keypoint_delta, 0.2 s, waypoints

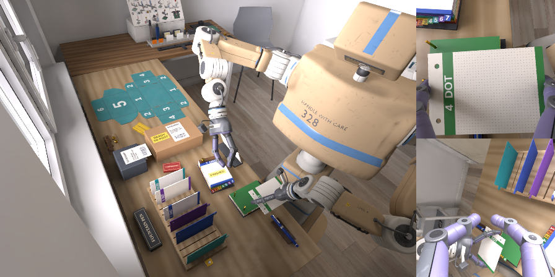R 100 626 490, 21 70 -68, -58 65 49, 13, tips 0 -15 146, 0 15 146. L 300 843 514, -28 86 43, 86 3 52, 126, tips 0 80 142, 0 -80 142. Base. Camera 914, 5 72 69, 100 -7 0

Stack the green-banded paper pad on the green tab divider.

R500500499503498499498504503i500500500 L502507502504500499502502501t500469508i500552508
